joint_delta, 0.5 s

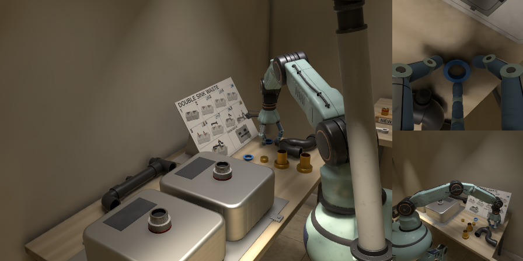R joints 61 63 54 11 58 41, 290 -590 11, 0 0 -100, -29 -96 0, 51, tips 0 -34 146, 29 17 147, -29 17 147. Torso joints 170. Base. Camera -51 947 725, 38 -84 -39, -92 -39 -5

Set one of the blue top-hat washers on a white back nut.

R500500500500500500474t500509500i492495500m508495500 B500500500
